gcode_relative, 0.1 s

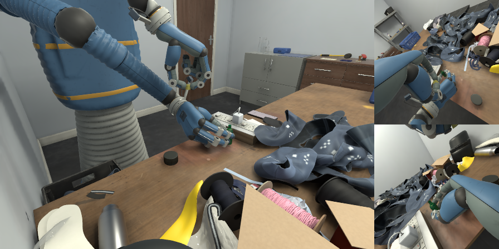R 729 232 48, 64 61 -47, 69 -72 0, 19, tips 27 51 198, 42 96 199, 11 95 199, -18 65 99. L 630 120 238, 1 0 -100, -63 -78 -1, 2, tips 30 -54 175, 33 -92 178, 11 -72 101, -19 -69 90. Camera 1138 -319 429, -68 58 -45, 65 76 -1

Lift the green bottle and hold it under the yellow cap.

T1 G91 G1 X-5.4 Y-8.3 Z13.0 A0.0 B0.0 C-1.0 S4.3
T1 M100 (ring) 0.0 0.5 -1.7
T2 G91 G1 X0.0 Y0.0 Z0.0 A0.0 B0.0 C0.0 S0.0
